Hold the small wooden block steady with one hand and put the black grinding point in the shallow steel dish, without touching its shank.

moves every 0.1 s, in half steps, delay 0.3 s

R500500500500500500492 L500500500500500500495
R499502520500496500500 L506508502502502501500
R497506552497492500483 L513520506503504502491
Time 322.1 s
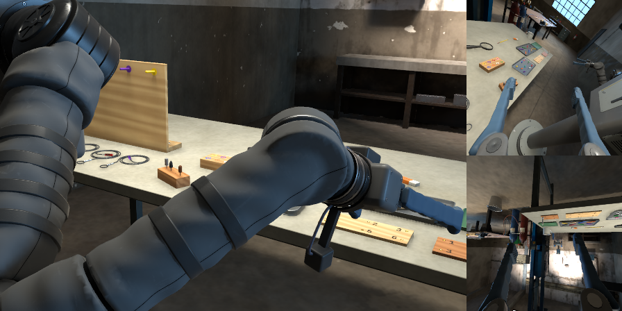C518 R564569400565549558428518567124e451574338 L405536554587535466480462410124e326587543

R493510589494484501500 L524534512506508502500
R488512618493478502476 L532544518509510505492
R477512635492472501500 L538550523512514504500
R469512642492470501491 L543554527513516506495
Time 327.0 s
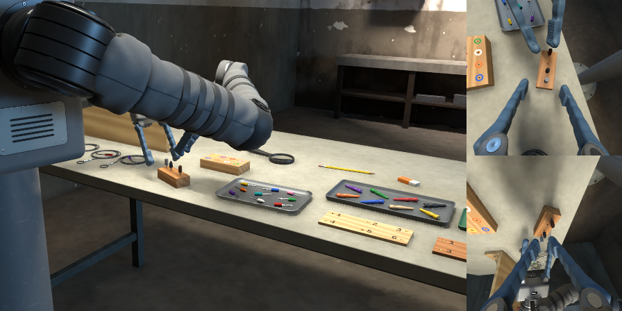C518 R466598563447582521463500407020e510555467 L453610574536582455422500438071e355570569

hold
R496508502
L500502500
L500500500500500500468
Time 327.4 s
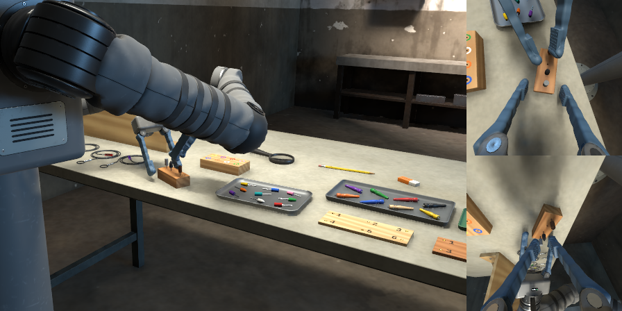C518 R463602564446582521464500407020e507557468 L454616571536582455422500438071e355573567

hold
L500500500
hold
hold
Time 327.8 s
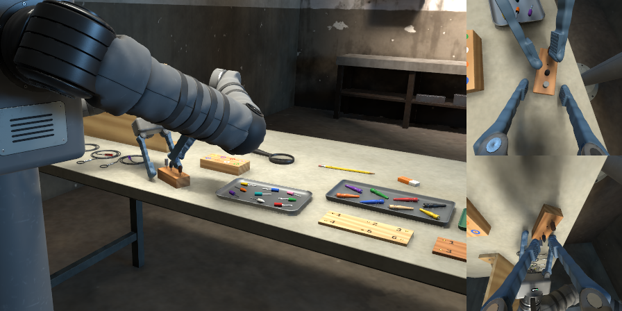C518 R462603565447582521463500407020e507557468 L455617571536582455422500438071e356574567

hold
hold
L500500500500500500492
hold
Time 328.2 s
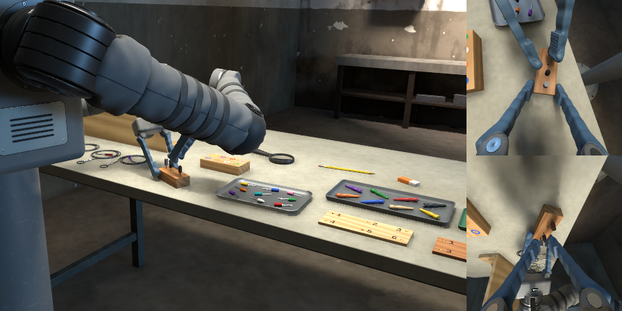C518 R462603565447582521463500407020e507557468 L455617571536582455422500438044e356574567

hold
R497512500
R493522502
R488530503498498499500
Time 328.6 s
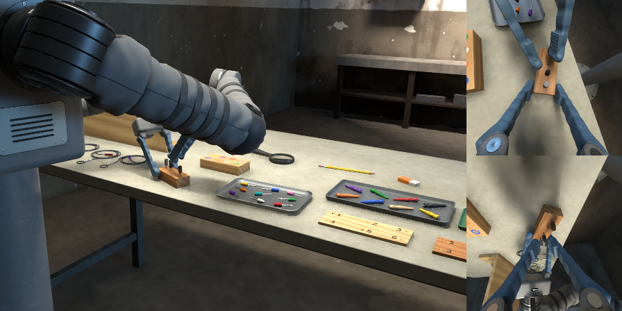C518 R462603565447582521463500407020e507557468 L455617571536582455422500438044e356574567

R486530504
R488526503
R490524503
R493518502
